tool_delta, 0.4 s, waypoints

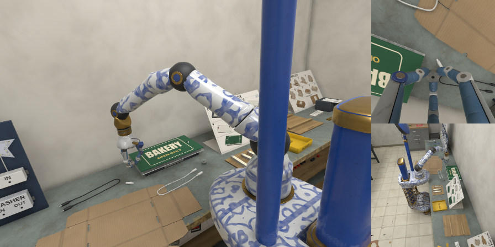R -297 483 809, -1 100 1, -91 0 -41, 20, tips 0 -18 146, 16 8 146, -16 10 146. Base. Camera 594, -4 36 93, 99 10 0

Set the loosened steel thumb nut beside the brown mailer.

R604552521500500521486t500515493i481491489m517490490 B500500500
